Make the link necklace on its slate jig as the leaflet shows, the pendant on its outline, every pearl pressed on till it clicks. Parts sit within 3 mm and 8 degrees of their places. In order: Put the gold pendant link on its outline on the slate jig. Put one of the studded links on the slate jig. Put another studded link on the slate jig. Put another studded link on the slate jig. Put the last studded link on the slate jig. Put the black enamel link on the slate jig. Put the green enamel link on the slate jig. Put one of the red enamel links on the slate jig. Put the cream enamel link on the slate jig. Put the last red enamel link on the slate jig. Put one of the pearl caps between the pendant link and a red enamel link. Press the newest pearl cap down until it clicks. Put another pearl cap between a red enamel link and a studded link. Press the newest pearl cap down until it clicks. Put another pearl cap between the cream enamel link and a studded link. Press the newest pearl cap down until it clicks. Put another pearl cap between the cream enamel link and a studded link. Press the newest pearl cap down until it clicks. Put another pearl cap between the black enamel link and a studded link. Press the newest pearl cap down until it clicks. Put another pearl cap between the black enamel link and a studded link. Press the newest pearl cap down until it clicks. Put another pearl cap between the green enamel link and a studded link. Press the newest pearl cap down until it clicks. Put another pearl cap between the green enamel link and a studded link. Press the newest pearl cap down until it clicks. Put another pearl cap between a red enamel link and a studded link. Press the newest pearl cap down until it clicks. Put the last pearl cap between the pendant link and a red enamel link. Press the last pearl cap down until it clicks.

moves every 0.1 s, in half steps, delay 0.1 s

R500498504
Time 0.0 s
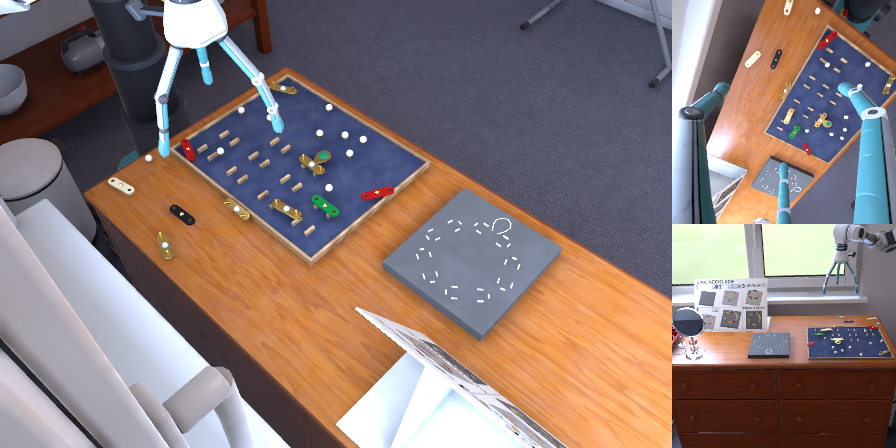C551 R454651420500600500570500571175t500404700i583548700m417548700e367602433

Rt500506500i495497500m505497500
R500496502t500512500i490494500m510494500e496490492
Rt500512500i490494500m510494500e494486490
R500496502t500511500i491495500m509495500
Rt500511500i490495500m510495500
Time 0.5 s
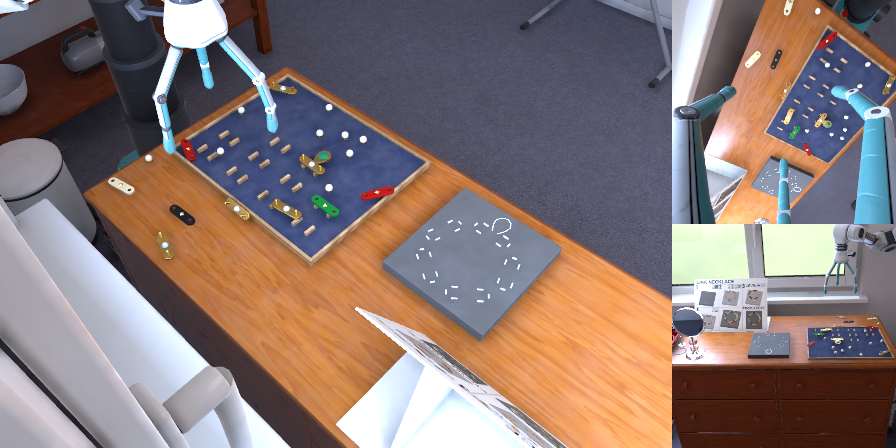C551 R454651420500600500570500571156t500416700i573542700m427542700e366601432

Rt500511500i491495500m509495500
Rt500511500i491495500m509495500
Rt500511500i491494500m509494500
Rt500511500i491494500m509494500
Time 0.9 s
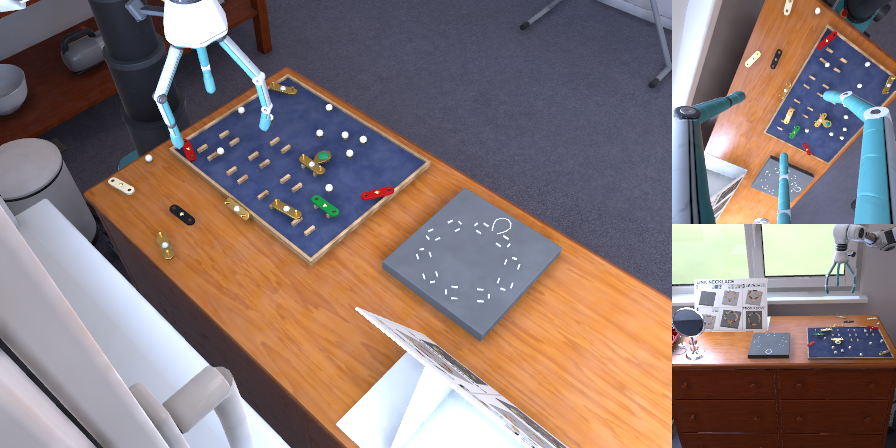C551 R454651420500600500570500571129t500430700i562536700m438536700e366601432

Rt500511500i490494500m510494500
Rt500511500i490495500m510495500
Rt500511500i490495500m510495500
Rt500512500i490494500m510494500
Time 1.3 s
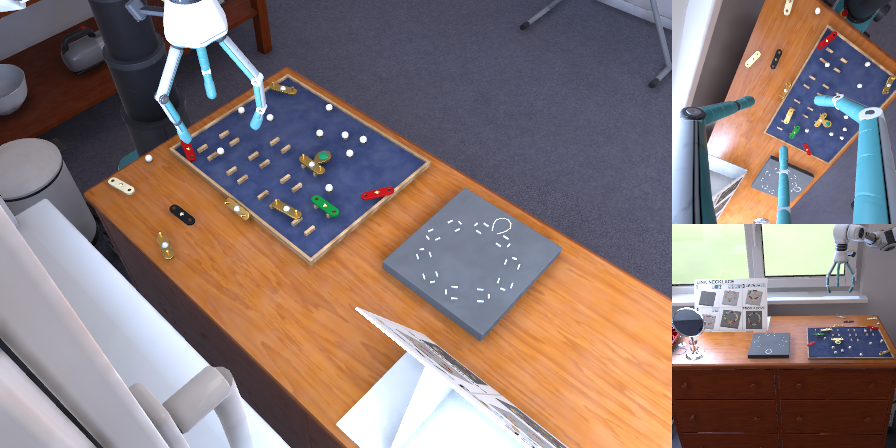C551 R454651420500600500570500571103t500443700i551529700m449529700e366601432

Rt500512500i490494500m510494500
Rt500512500i490494500m510494500
Rt500512500i489494500m511494500
Rt500512500i489494500m511494500
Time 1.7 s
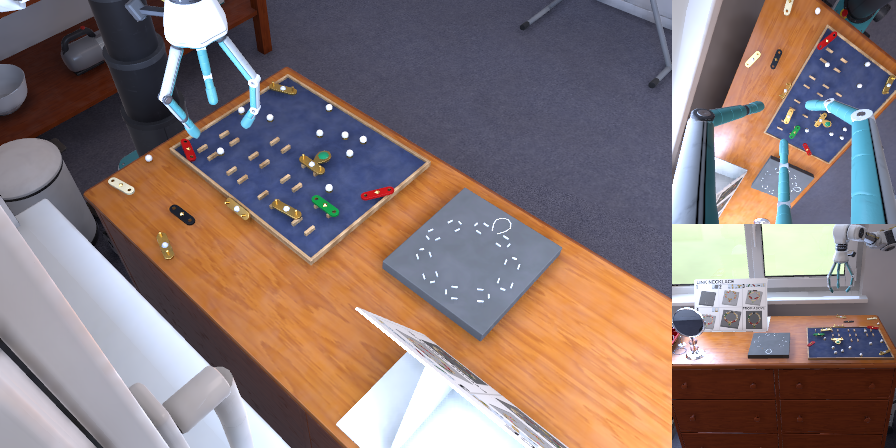C551 R454651420500600500570500571069t500461700i536521700m464521700e366601432

Rt500513500i489494500m511494500
Rt500513500i489494500m511494500
Rt500513500i489493500m511493500
Rt500506500i490494500m510494500
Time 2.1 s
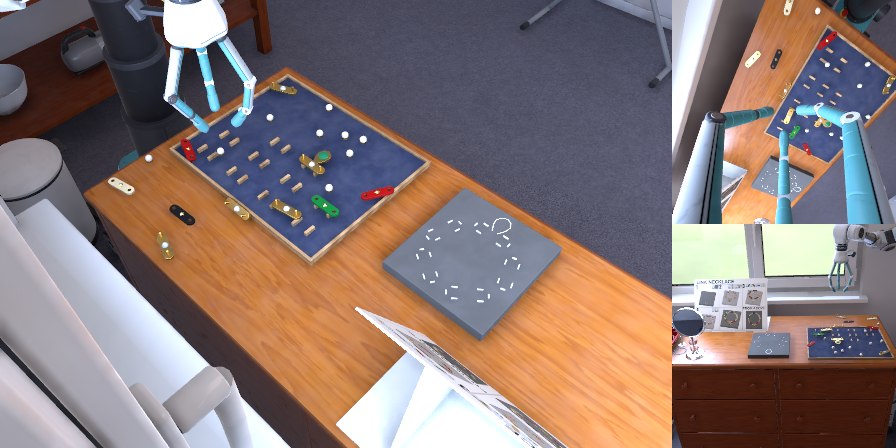C551 R454651420500600500570500571037t500478700i522513700m478513700e366601432

Rt500504500i495497500m505497500
Rt500503499i497499499m503499499
Rt500501500i498499500m502499500
hold
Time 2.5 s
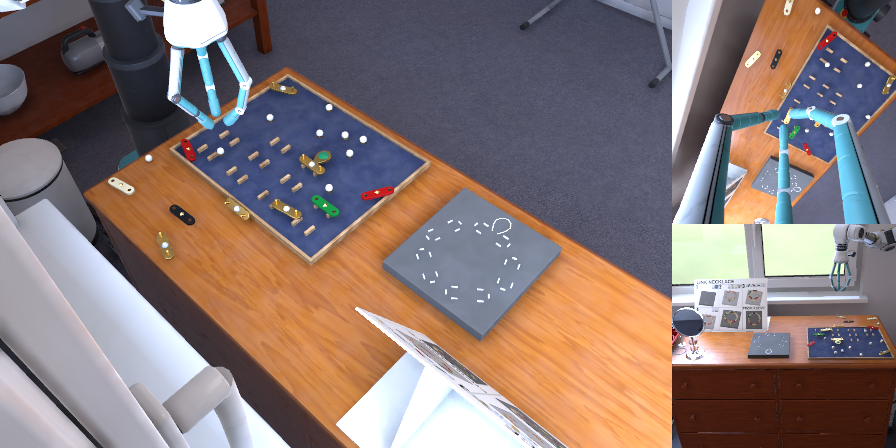C551 R454651420500600500570500571016t500487699i513508699m487508699e366601432

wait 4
R500496504
R500494506
hold
hold
hold
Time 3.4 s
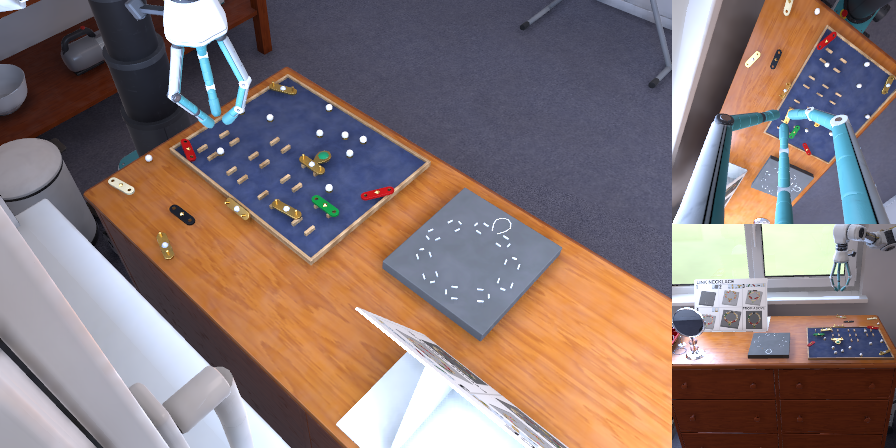C551 R454651420500600500570500571015t500486700i512507700m488507700e366601432

hold
B500505500
B500513499
B500522498
R506496512 B500530498
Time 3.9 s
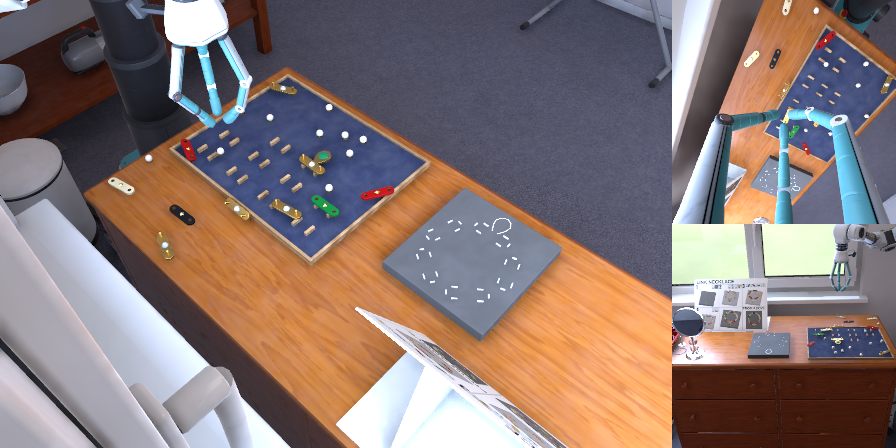C551 R455651421500600501570499571015t500486700i512507700m488507700e368601434

B500538498
B500545497
B500551497
B499556496
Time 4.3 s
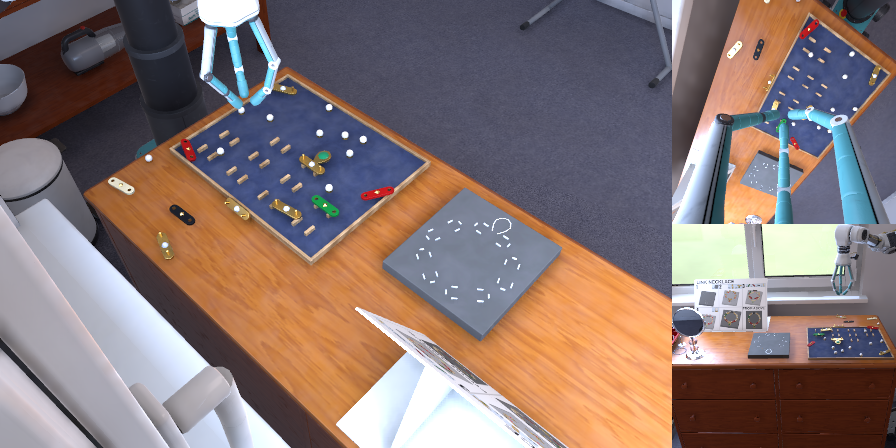C551 R464651431500600500571500571015t500486700i512507700m488507700e379601445

B499561496
B500565496
B500567496
B500569495
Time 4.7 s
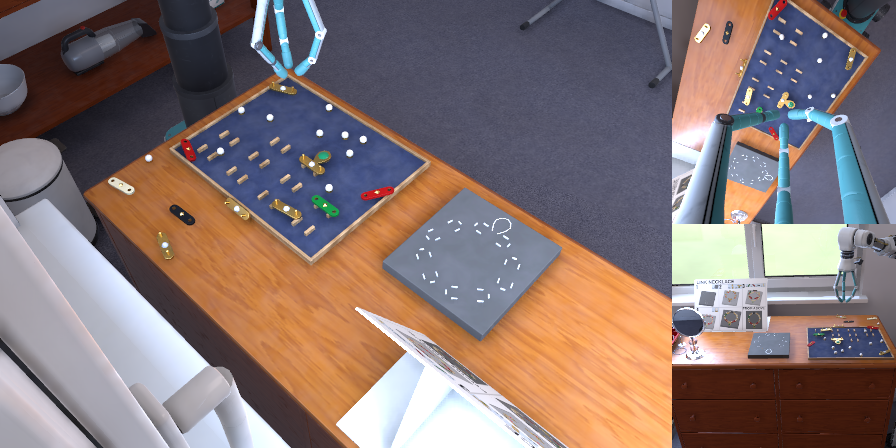C551 R480650449500600500571500570015t500486700i512507700m488507700e396601464

B500570495
B500569496
B500568496
B500566496
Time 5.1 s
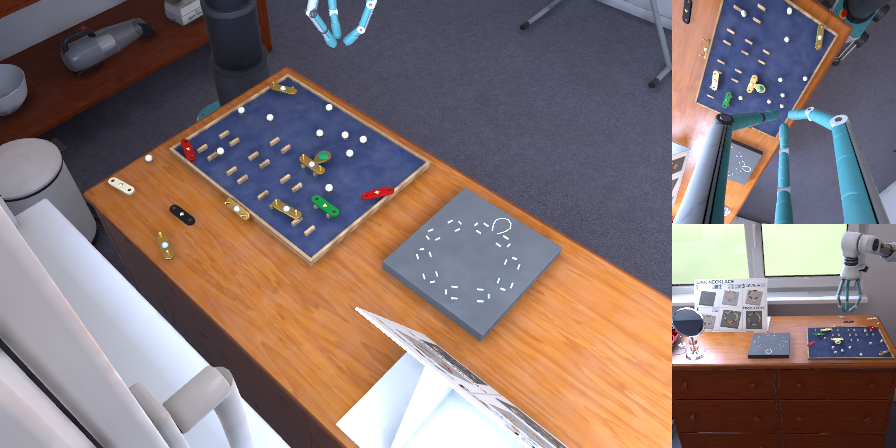C551 R503651472500600500572500569015t500486700i512507700m488507700e416601486

B499562496
B499557496
B500552497
B500545497
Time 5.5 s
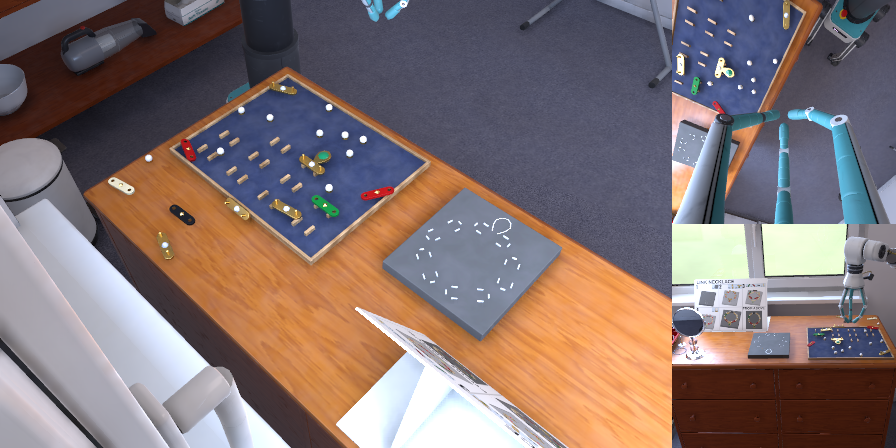C551 R521651490500600500573500568015t500486700i512507700m488507700e433601505

B500538497
B500531498
B500523499
B500514499
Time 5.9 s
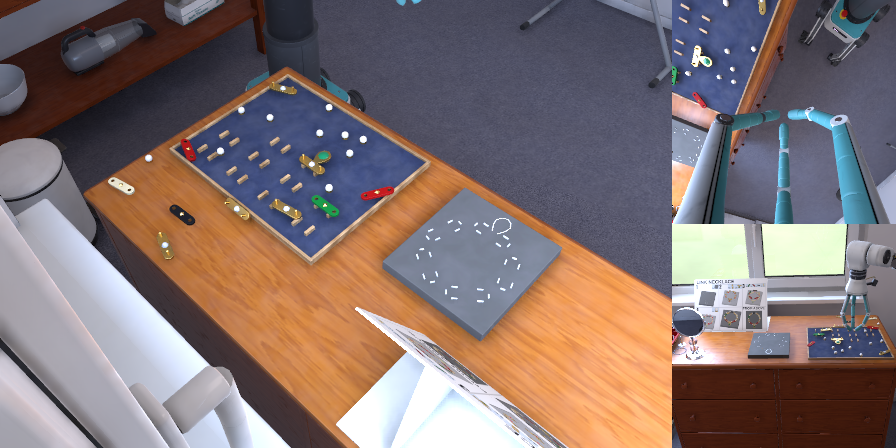C551 R532651500500600500574500567015t500486700i512507700m488507700e445601517

B500506499
B503502499
B510502497
B518505494
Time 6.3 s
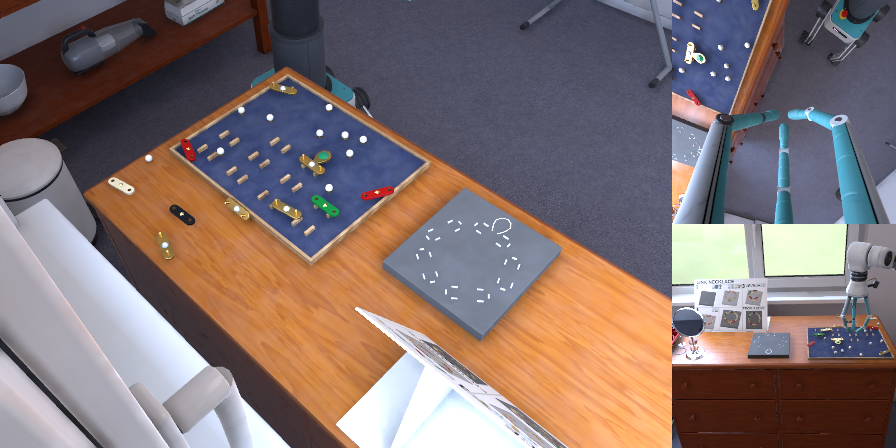C551 R536650503500600500574500567015t500486700i512507700m488507700e447601519

B526507491
B533509489
B540510486
B546511484
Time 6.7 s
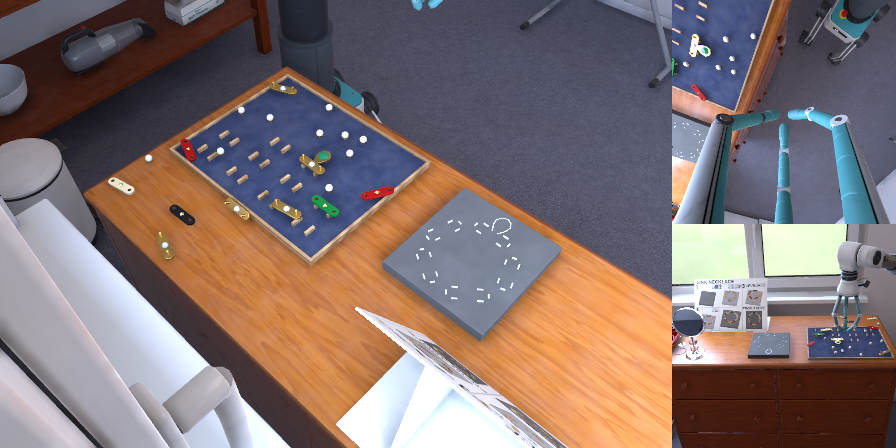C551 R541651495500600500576500565015t500486700i512507700m488507700e454601514

B552512483
B557512481
B561513479
B564514478
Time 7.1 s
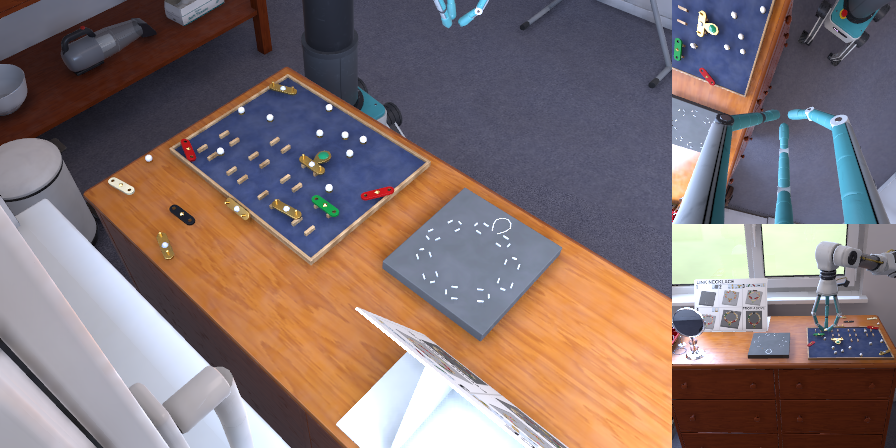C551 R551650481500600500579500562015t500486700i512507700m488507700e467601502

B566515477
B568516477
B569516477
B569516477
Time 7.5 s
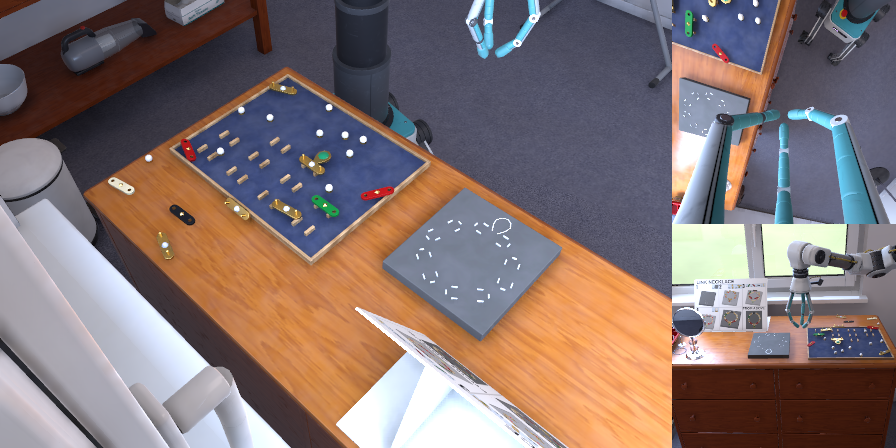C551 R563651459500600500583500556015t500486700i512507700m488507700e481601485

B567515477
B565515477
B563514479
B559514480
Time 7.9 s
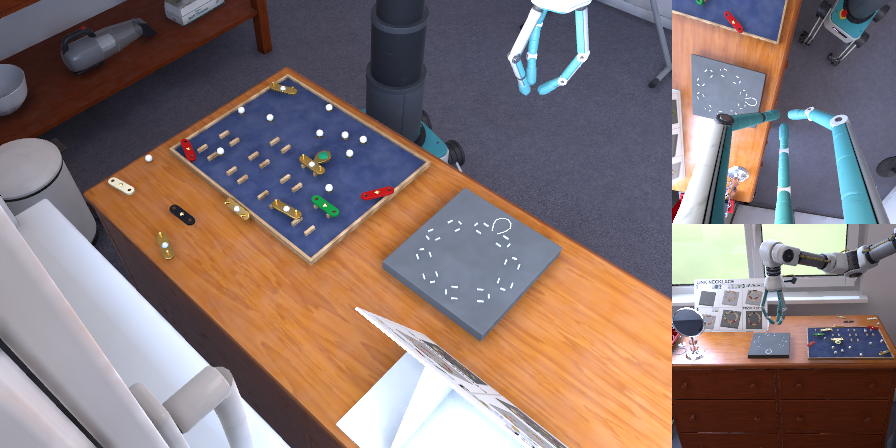C551 R577651432500600500587500550015t500486700i512507700m488507700e495601466

B554513482
B548511483
B543510485
B536509488
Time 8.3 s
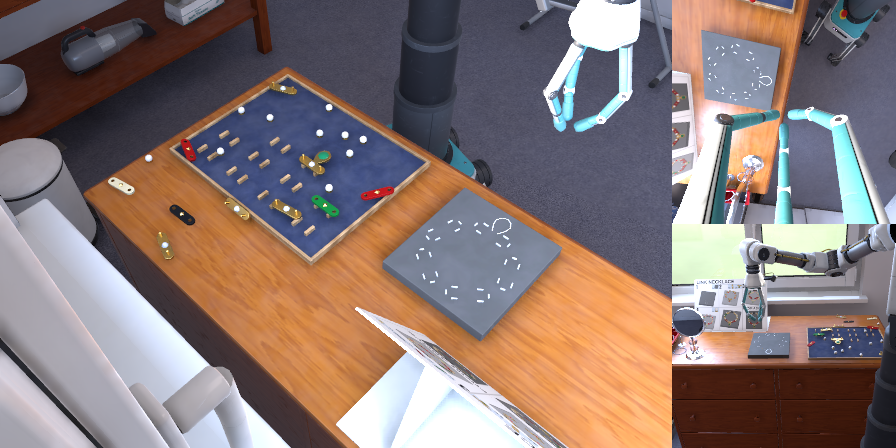C551 R585651413500600500589500545015t500486700i512507700m488507700e505601451

B529507490
B522505493
B514503495
B506502498
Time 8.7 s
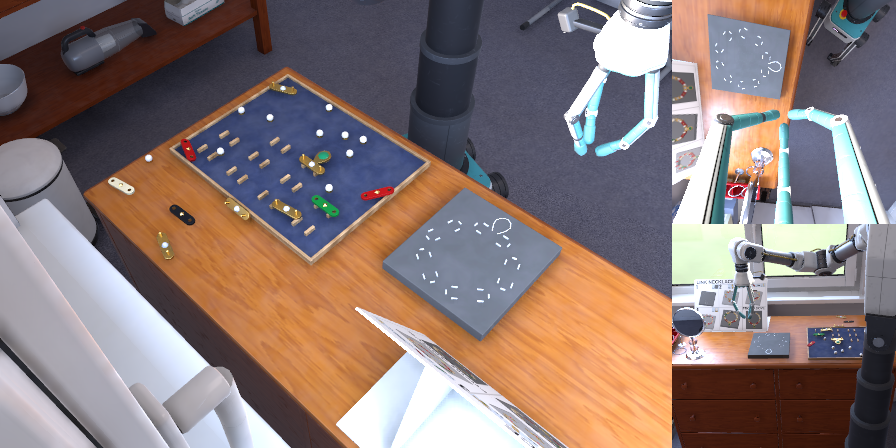C551 R589651400500600500591500542015t500486700i512507700m488507700e510601442

hold
hold
hold
hold
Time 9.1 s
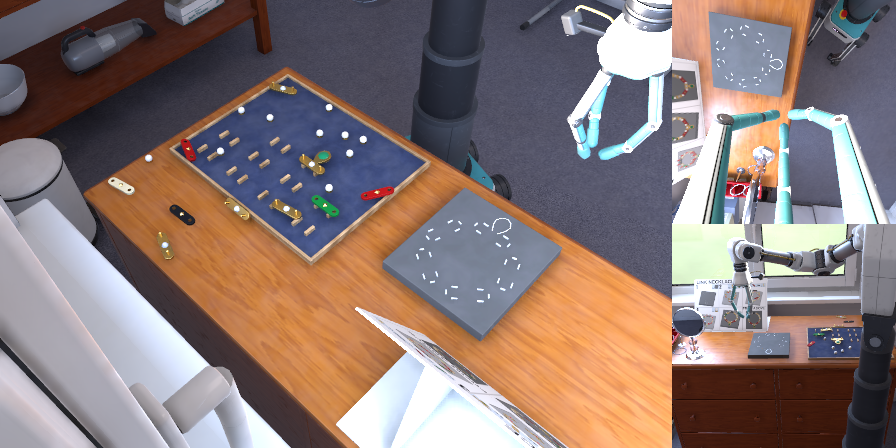C551 R590651399500600500591500541015t500486700i512507700m488507700e511601441

R500498502
R494496504498502500500
R478496506498508500500e472494500
R460496509496516500500e448488503
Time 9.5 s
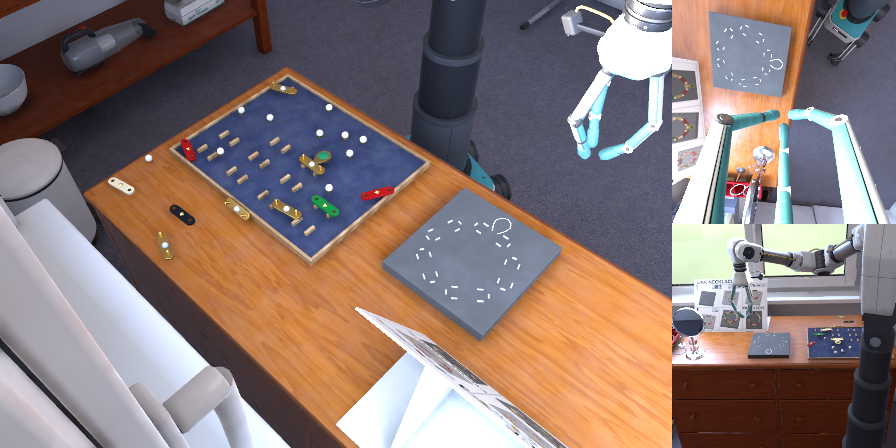C551 R589651399500600500591500541015t500486700i512507700m488507700e511601441

R438496513496524500500e422480505
R420494523494530498500e402474510
R407494534494534498500e386466516
R399494546496536500500e378458522
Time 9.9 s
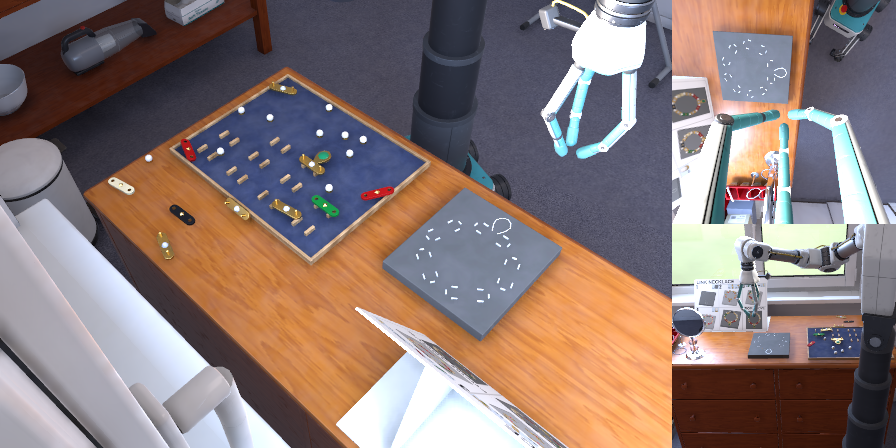C551 R580650400500600497595501530015t500486700i512507700m488507700e500598442

R395494556498538500500e376450530
R397492566500538502500e381446534
R401492572502536502500e389442538
R413492573504534502500e403444538
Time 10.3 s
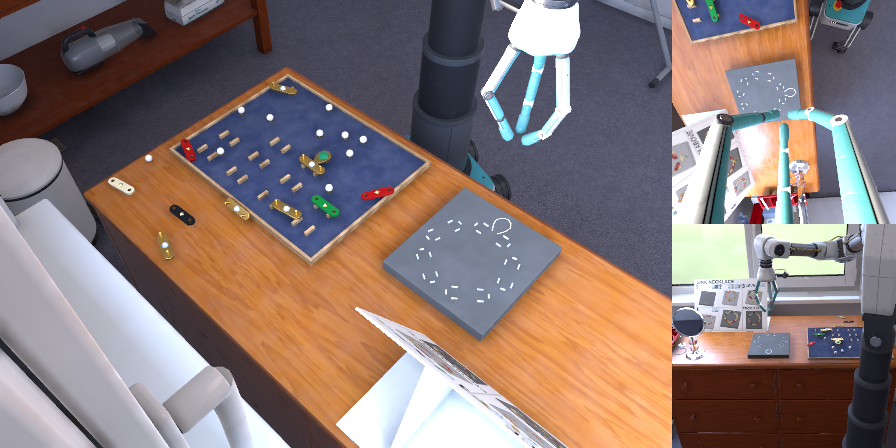C551 R562650408500600495600501508015t500486700i512507700m488507700e479591446

R427492569504528502500e417450537
R445494557504522502500e437458531
R465494541502514502500
R482496522502508502500
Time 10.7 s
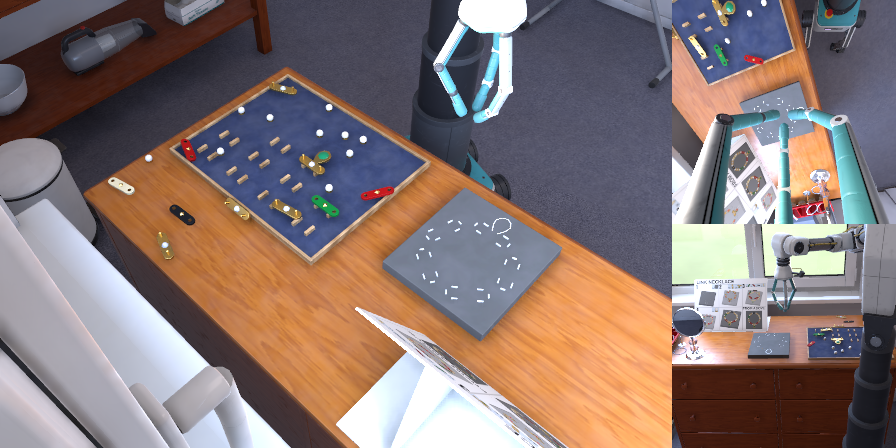C551 R550649418498600496600502492015t500486700i512507700m488507700e464582452

hold
hold
hold
hold
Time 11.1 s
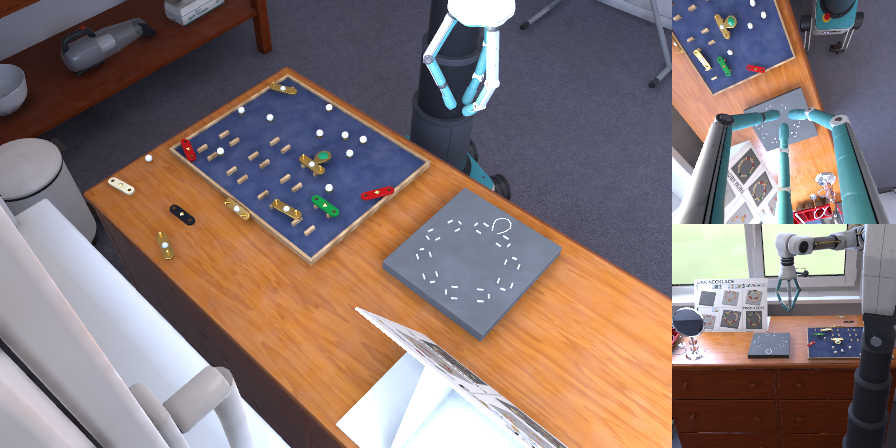C551 R546649422497600497599503487015t500486700i512507700m488507700e462581454

R500498502500502500500
R494504502500506500500
R484512504498512498500
R470522506498520498500
R456530509496530496500
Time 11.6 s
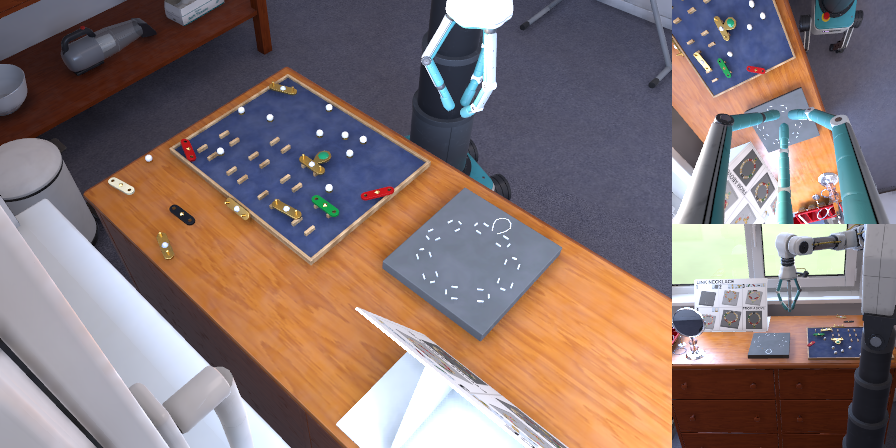C551 R545649422497600497599502484015t500486700i512507700m488507700e461580454

R442536509496538496500
R432542511494544496500
R420544513492548496500
R410544515492552496500
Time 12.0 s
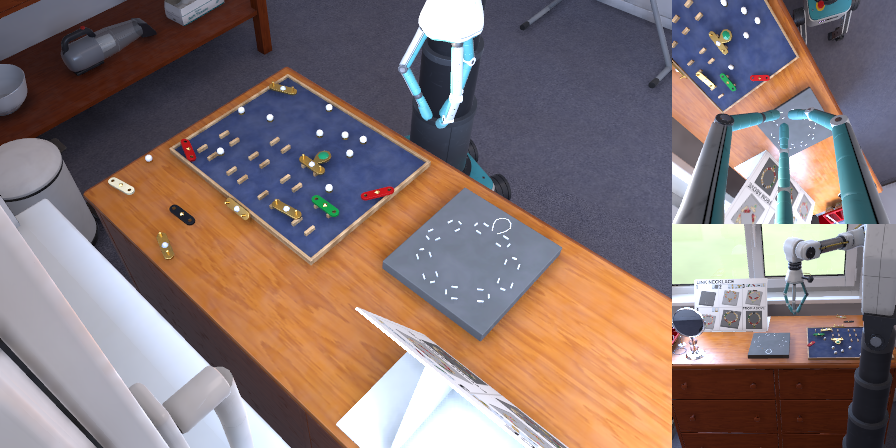C551 R536656423498600495593500464015t500486700i512507700m488507700e453577461

R400542520490554496500
R396536524490556496500
R396528530488554498500
R399518534490552498500
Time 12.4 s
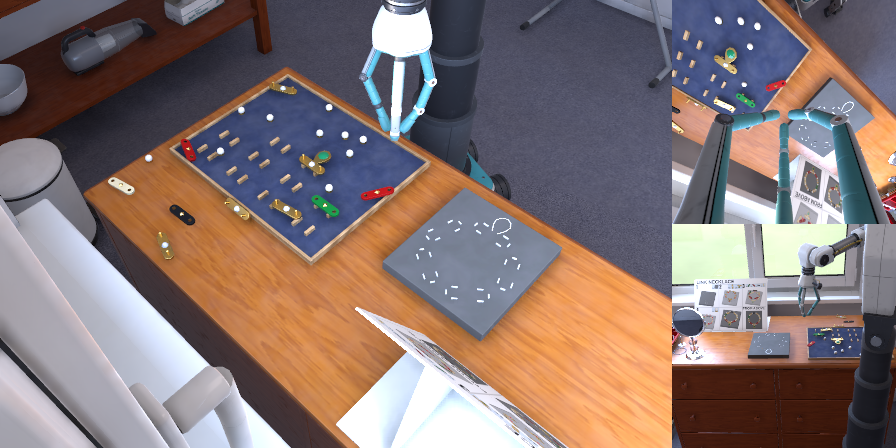C551 R522663425498600491580496440015t500486700i512507700m488507700e442566471

R405510538490548496500e469380545
R413502541492544496500e485370530
R423496545494538496500e502362514
R439490549498532494500e520364500
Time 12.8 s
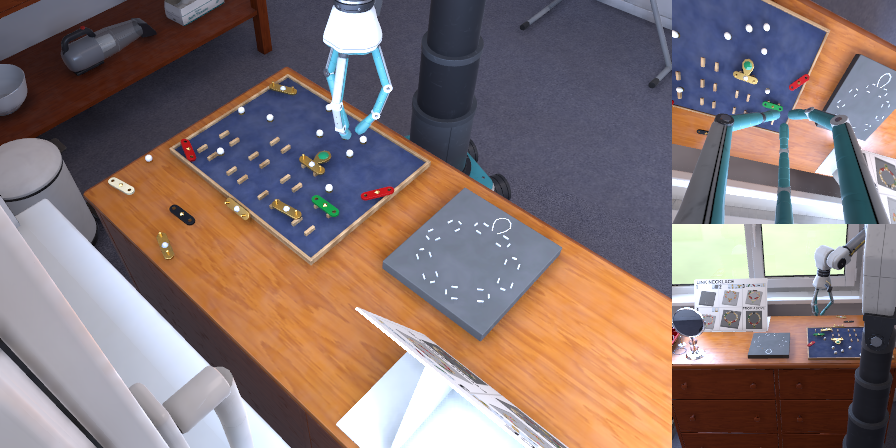C551 R502666430496599485556490418015t500486700i512507700m488507700e437548479

R453488553500528494500e532372489
R465486557504524494500e544380479
R477486560508520494500e552392471
R485486560512518494500e557404465
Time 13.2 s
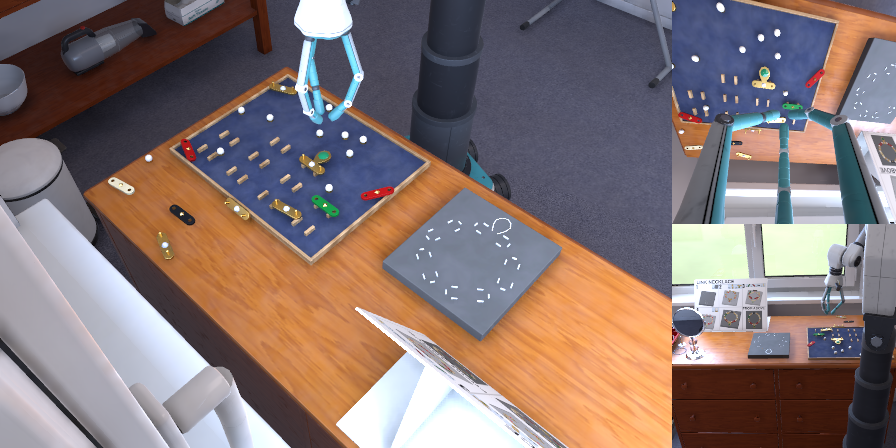C551 R493665439496599485540488409015t500486700i512507700m488507700e441526478

R493488562514514494500e559420463
R499490558516512496500e559434461
R501490554514510496500e557448463
R505492548514508496500e549458467
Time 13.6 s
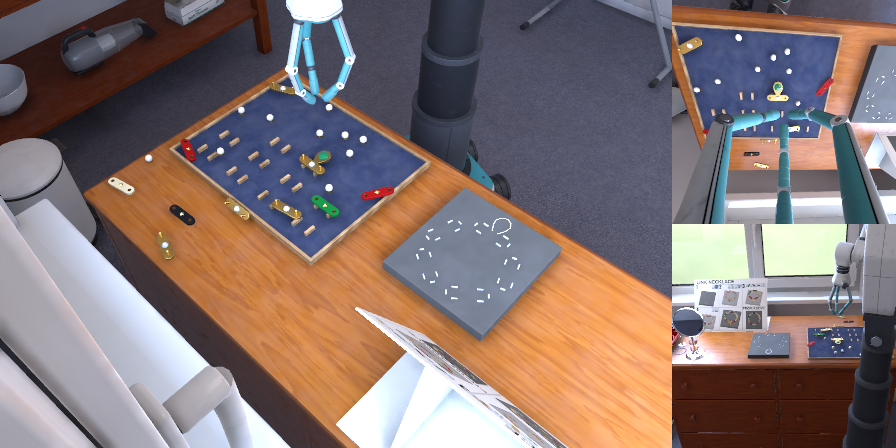C551 R491663449498600492531493405015t500486700i512507700m488507700e450511472

R505494540512506498500e540470473
R504496530e528482480
R502496518504502500500e516490490
Re508494494
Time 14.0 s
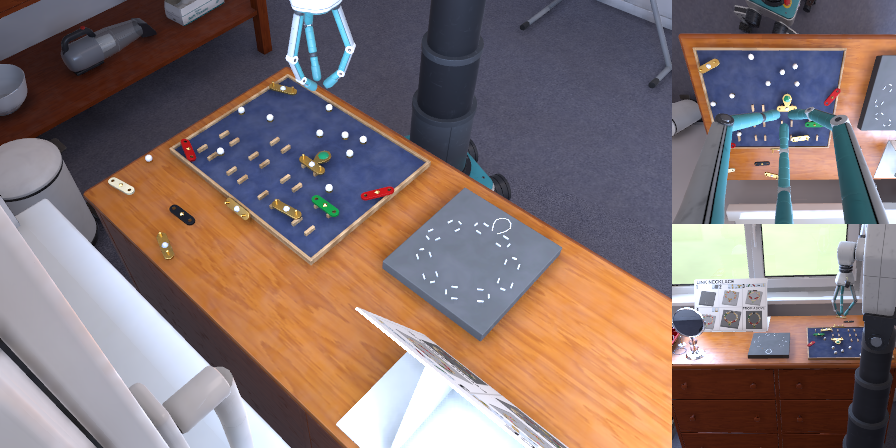C551 R492662456500600499527499404015t500486700i512507700m488507700e457506467

hold
hold
hold
hold
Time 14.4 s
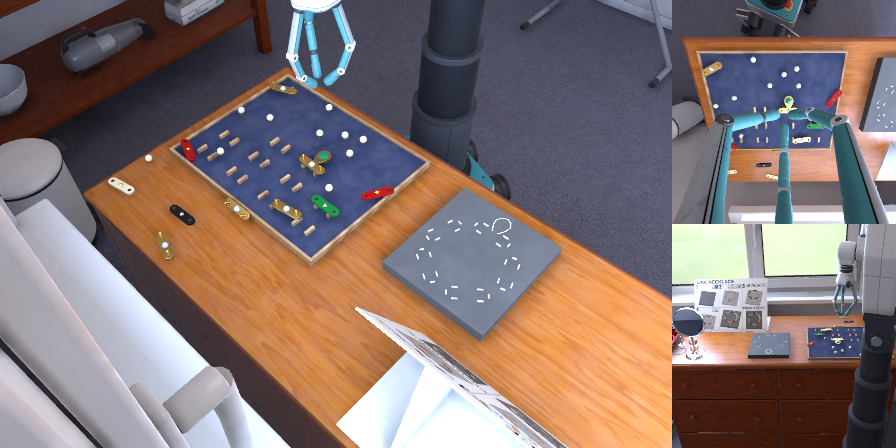C551 R492662457500600500526500404015t500486700i512507700m488507700e458505466

hold
R500498502
R498500498500496500500e492506504
R496506492498492500500e486512506
R492512486496484500500e476522512
R488518478494478502500e468532515
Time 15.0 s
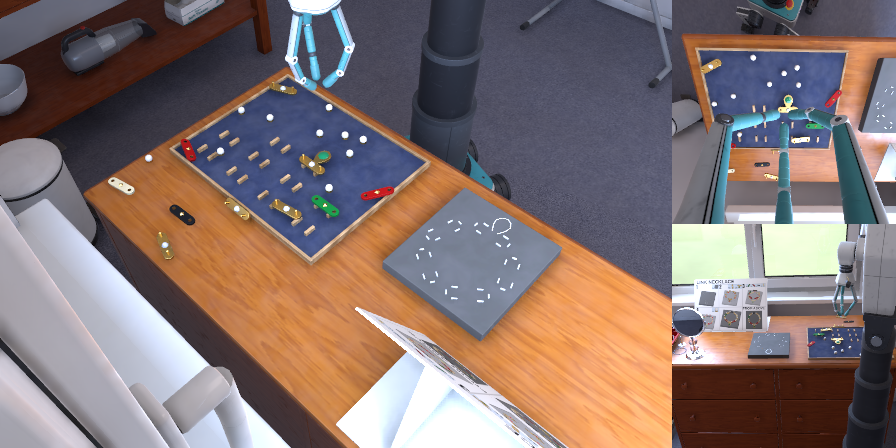C551 R491663456500600500528500404015t500486700i512507700m488507700e457506467

R484524474494470502500e458542521
R482530470494464502500e452554523
R481536468494458504500e446564527
R481542468494454504500e448574527
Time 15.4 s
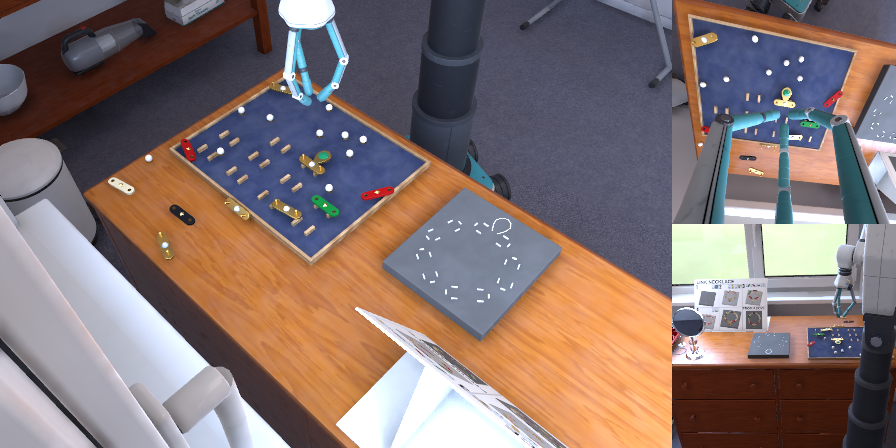C551 R489667452500600497543497410015t500486700i512507700m488507700e451512470

R486548470496450504500e450582527
R490550474498448504500e454588527
R496554478500446506500e460590521
R504554482502446504500e466596521
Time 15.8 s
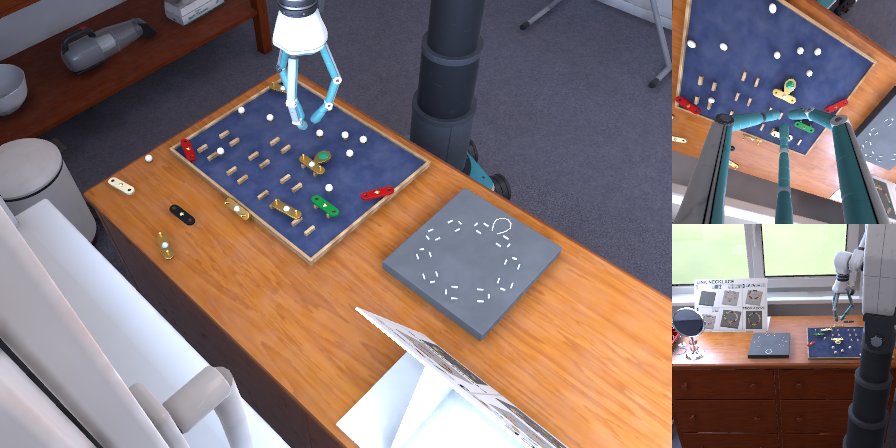C551 R485676445499600494570497428015t500486700i512507700m488507700e443525474

R510554488504446504500e474596516
R516550492504448502500e480586514
R518546496506452502500e490580506
R520540498506458500500e492568506
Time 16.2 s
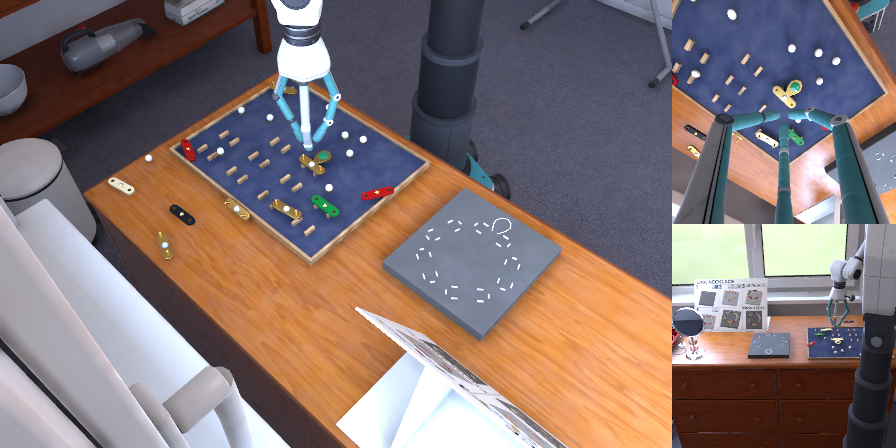C551 R486684443499600496587499450015t500486700i512507700m488507700e438541477

R520534500506466500500
R518524502504474500500
R514516504502482500500
hold
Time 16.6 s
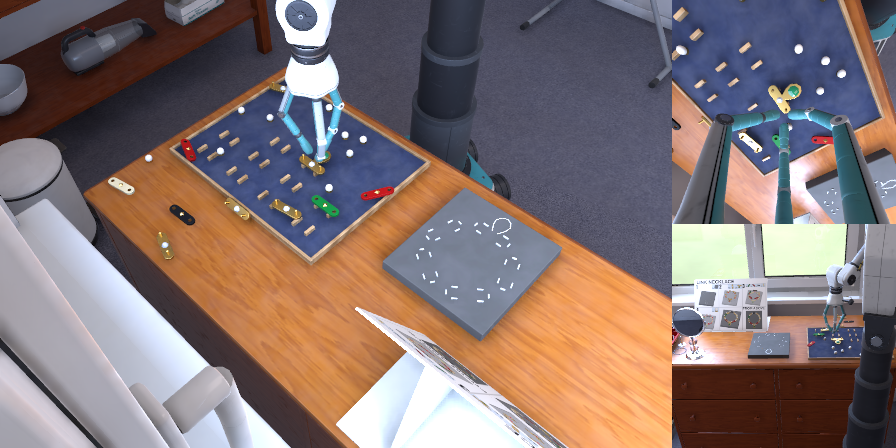C551 R489691442500600500595500470015t500486700i512507700m488507700e437552478

R504502502500496500500
hold
hold
hold
hold
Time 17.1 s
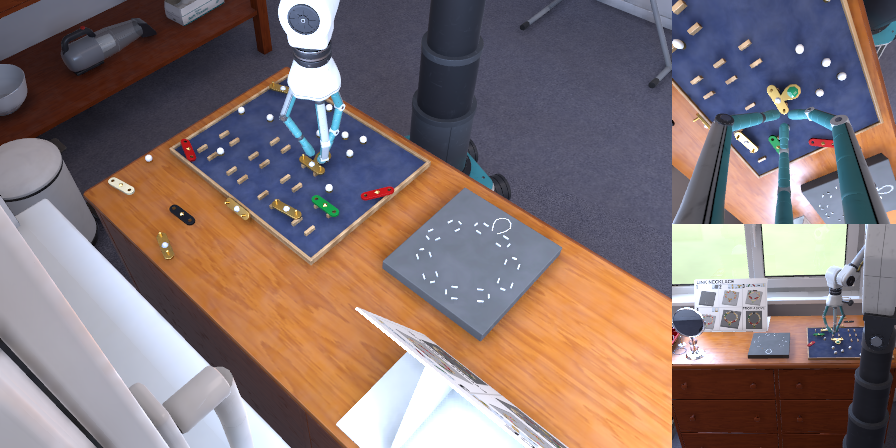C551 R490692443500600500597500474015t500486700i512507700m488507700e437554478

R502512502
R504526502
R504536502
R504534502
R502528502
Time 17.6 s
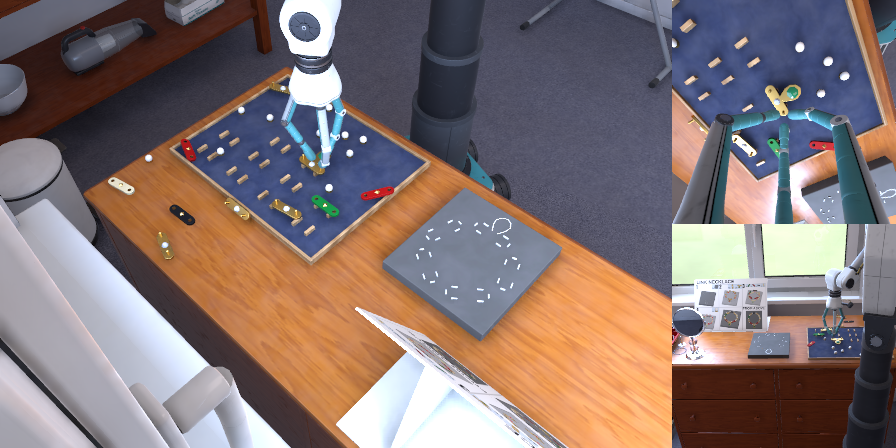C551 R491696442500600500597500474015t500486700i512507700m488507700e437558479

R502522504
hold
hold
hold
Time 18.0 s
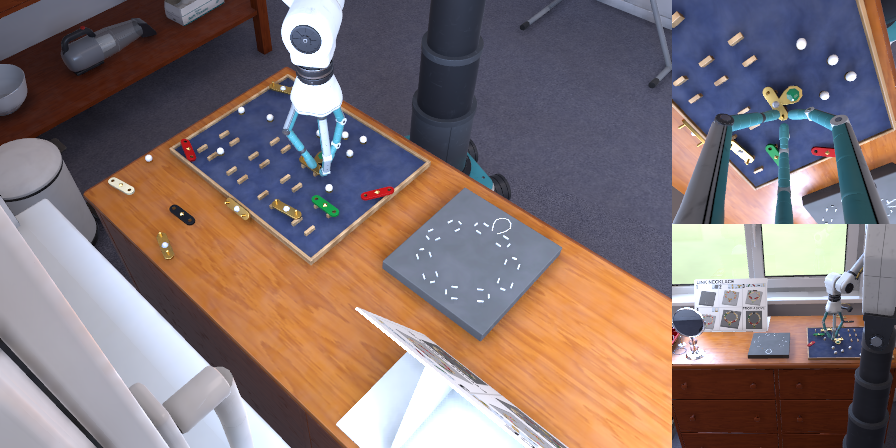C551 R491700442500600500597500474015t500486700i512507700m488507700e437563479

Rt500504500i497498500m503498500
Rt500506500i495497500m505497500
Rt500506500i495497500m505497500
Rt500506500i495497500m505497500
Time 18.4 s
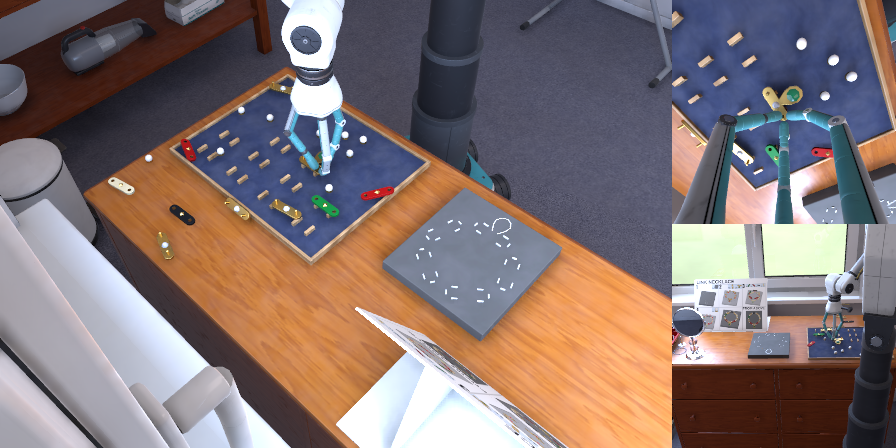C551 R491701442500600500597500474008t500490700i509505700m491505700e437563479

R502494502t500506500i495497500m505497500
R502478502t500504498i495497498m505497498
R508460498498500498500t500507496i490494495m510494495
R532448483
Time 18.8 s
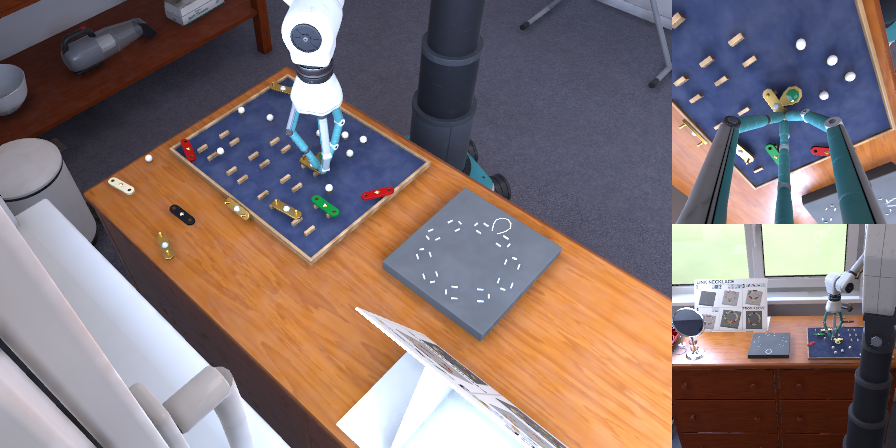C551 R491699442500600500597500474001t500493700i506504701m494504700e437562479

R561446467496500496500m508495496
R591458450496500496500i491495496
R607474438496498496500
R617488434496500496500
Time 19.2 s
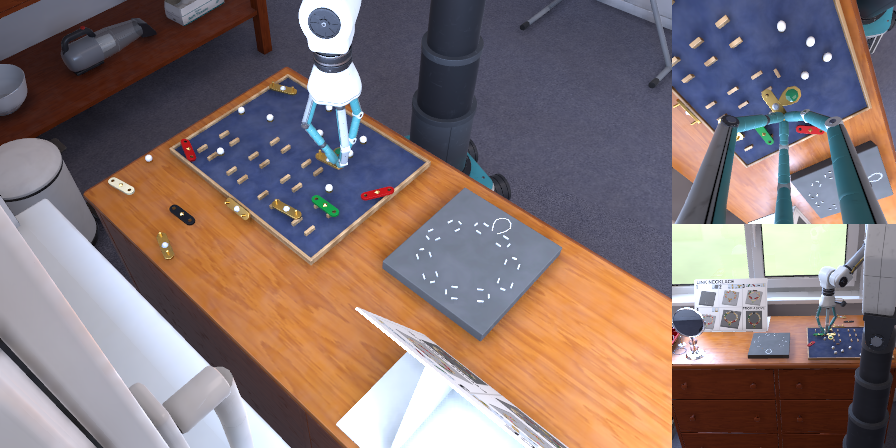C551 R502691436502600498597497474000t500494699i506504700m494503699e438562478

R619494432494500494500
R621496432494500494500
R621496432494500494500e567604467
R621496432494500496500
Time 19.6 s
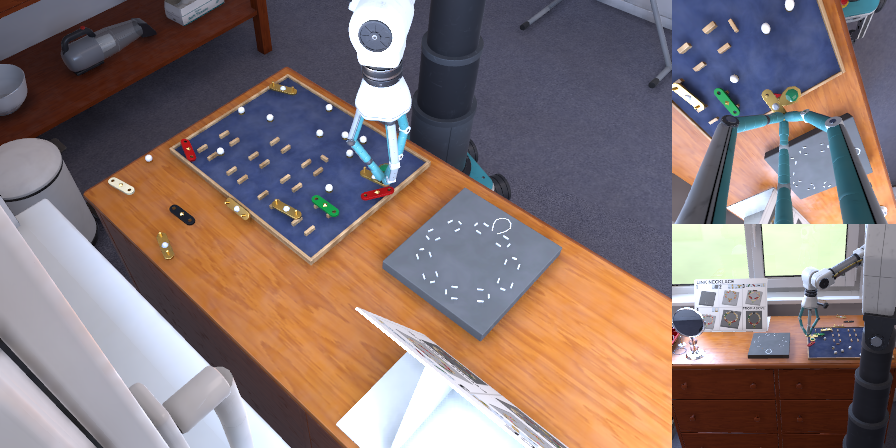C551 R522691424505600495597494475000t500494699i506504700m494503699e445583475

R621496434494500496500
R619498434494500496500
R619496434494500494500
R619496432492500494500
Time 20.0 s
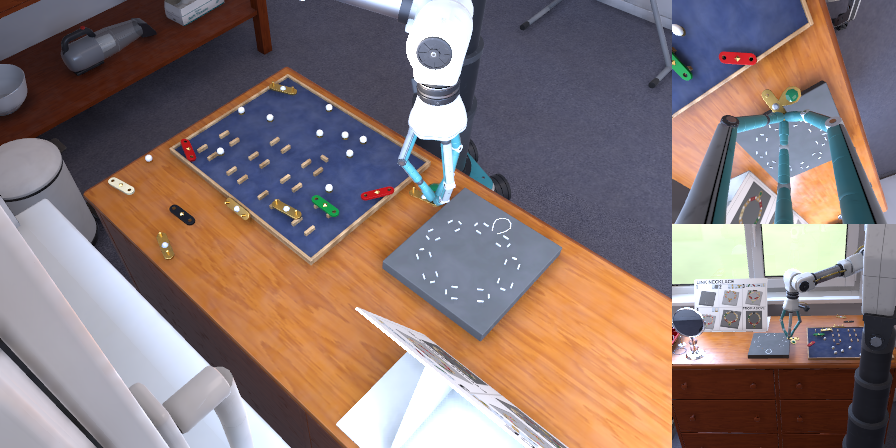C551 R542691412508599493596490475000t500494699i506504700m494503699e460600468

R617498434
R611500440494500496500
R597502446494500496500
R567512465
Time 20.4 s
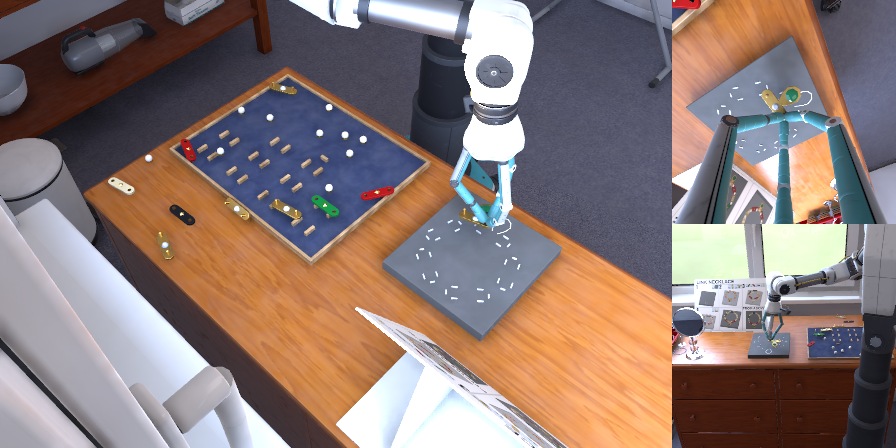C551 R560691401510599490596488475000t500494699i506504700m494503699e478609461

R538522481
R516520494
hold
hold
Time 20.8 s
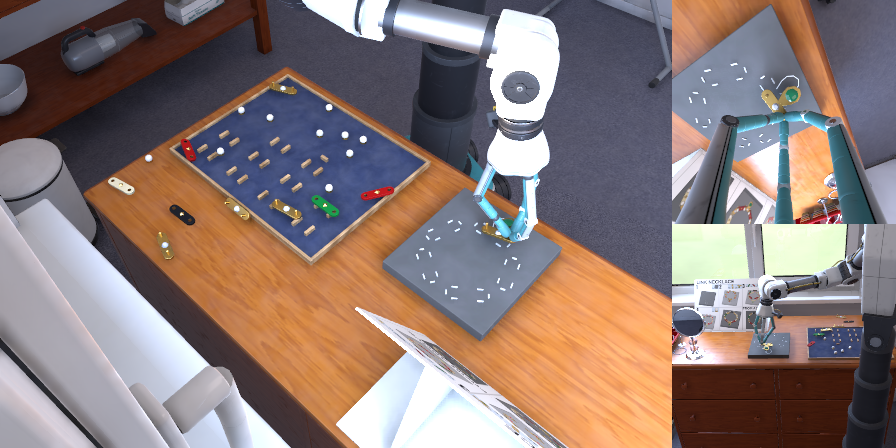C551 R569694396512599488596486476000t500494699i506504700m494503699e487613458

hold
hold
R500502500508504498500
R502506498516508498500t500506498i491494495m509496496
R502510498522512496500
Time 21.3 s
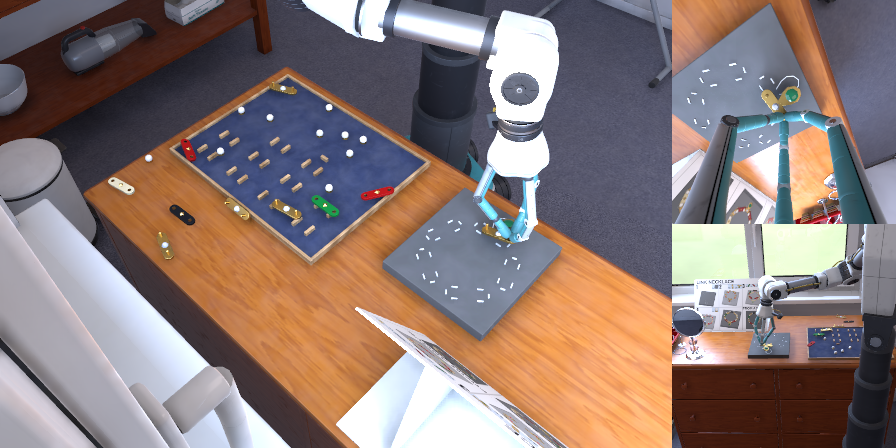C551 R569695396512599489596486475000t500494699i506504700m494503699e487613458

R502510498524512496500
R498508502518508498500
R496506506510504500500
R494504510504502502500
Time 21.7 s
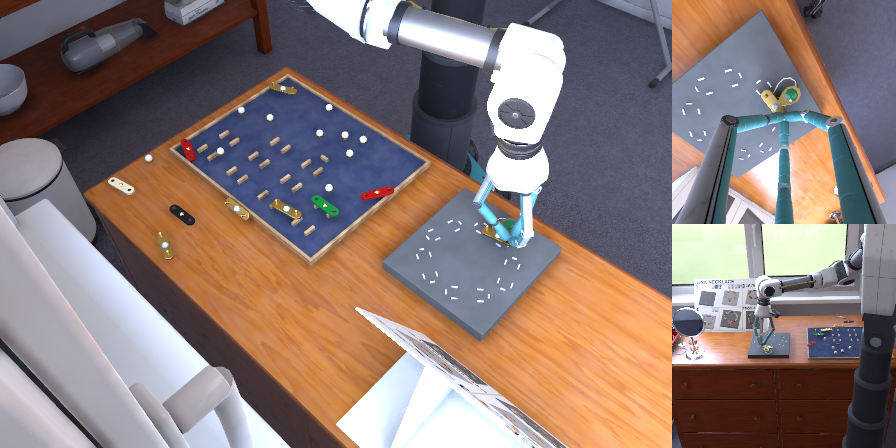C551 R569697396514599501594487467000t500494699i506503699m495504699e491613456

R492500514502500504500
R490500514502500504500
R492500510504500504500
R496502506506500506500
